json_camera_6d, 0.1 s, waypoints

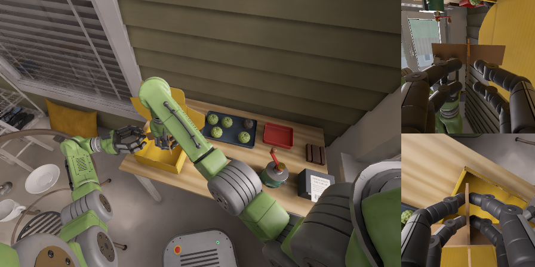R -120 36 669, 0 57 82, -98 16 -11, 0, tips 18 -8 146, 18 7 146, -18 7 146, -18 -8 146. L -236 16 699, 98 -16 11, -19 -81 56, 16, tips 18 15 146, 18 -16 146, -18 -16 147, -18 16 147. Base. Camera 802, 0 -57 -82
{"right": {"position": [-0.120, 0.036, 0.669], "rotation": [0.194, 0.810, -0.554, -0.981, 0.157, -0.113], "gripper": 0.000, "thumb": [0.018, -0.008, 0.146], "index": [0.018, 0.007, 0.146], "middle": [-0.018, 0.007, 0.146], "ring": [-0.018, -0.008, 0.146]}, "left": {"position": [-0.236, 0.016, 0.699], "rotation": [0.003, 0.569, 0.822, -0.191, -0.807, 0.559], "gripper": 0.016, "thumb": [0.018, 0.015, 0.146], "index": [0.018, -0.016, 0.146], "middle": [-0.018, -0.016, 0.147], "ring": [-0.018, 0.016, 0.147]}, "base": [0.000, 0.000, 0.000]}

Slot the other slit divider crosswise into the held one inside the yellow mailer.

{"right": {"position": [-0.121, 0.036, 0.670], "rotation": [0.190, 0.807, -0.559, -0.982, 0.157, -0.107], "gripper": 0.000, "thumb": [0.018, 0.002, 0.141], "index": [0.018, -0.007, 0.139], "middle": [-0.018, -0.008, 0.138], "ring": [-0.018, 0.008, 0.139]}, "left": {"position": [-0.259, 0.020, 0.697], "rotation": [-0.030, 0.599, 0.801, -0.234, -0.783, 0.577], "gripper": 0.016, "thumb": [0.018, 0.015, 0.146], "index": [0.018, -0.017, 0.147], "middle": [-0.018, -0.016, 0.147], "ring": [-0.018, 0.016, 0.147]}, "base": [0.000, 0.000, 0.000]}
